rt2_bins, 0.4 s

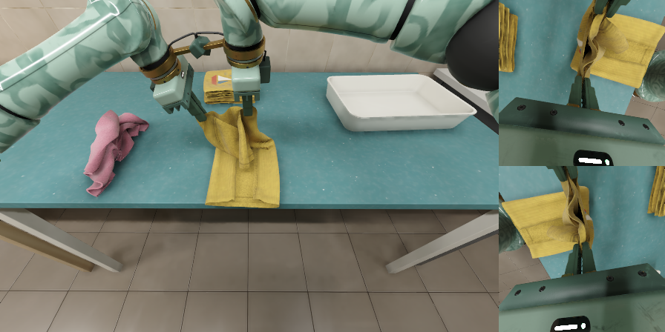R 619 3 168, 22 -4 -97, 98 4 22, 4. L 626 116 147, 23 -32 -92, -97 -4 -23, 4. Base. Head 0 49. Camera 226 0 417, 66 0 -75, 0 -100 0

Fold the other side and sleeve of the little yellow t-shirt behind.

0 132 133 128 124 130 127 255 131 132 123 124 131 128 255 128 128 128 128 128
